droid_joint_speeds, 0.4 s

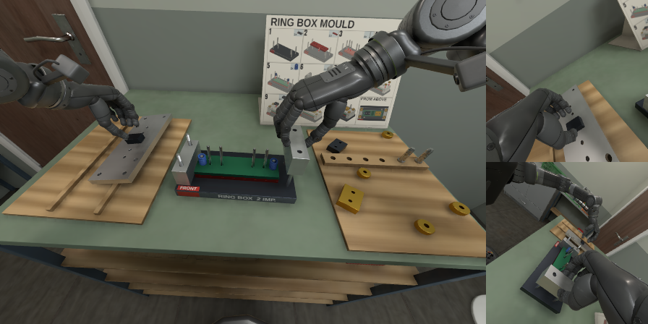R joints 135 54 -95 103 136 -67 -38, 476 -134 126, 2 13 -99, 8 99 13, 25, tips 15 27 124, 21 67 125, 5 67 125, -13 66 122, -28 65 109. L joints 126 60 -93 103 83 -62 42, 605 245 74, 8 -18 -98, -99 13 -10, 32, tips 15 -23 124, 21 -70 125, 4 -70 125, -12 -71 122, -27 -73 109. Torso joints 112. Base. Head -4 30. Camera 228 -7 335, 68 -7 -73, -7 -100 2

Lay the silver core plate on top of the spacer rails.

[-0.03, 0.01, -0.01, 0.02, -0.02, 0.03, -0.01, 0.90, 0.000, 0.000, 0.000, 0.000, 0.000, 0.000, 0.000, 0.000, 0.000, 0.000, 0.000, 0.000, 0.000, 0.000, 0.000, 0.00, 0.00, 0.00, 0.00, 0.00, 0.00, 0.00, 0.67, 0.000, 0.000, 0.000, 0.000, 0.000, 0.000, 0.000, 0.000, 0.000, 0.000, 0.000, 0.000, 0.000, 0.000, 0.000, 0.000, 0.000, 0.000, 0.000, 0.00, 0.00]
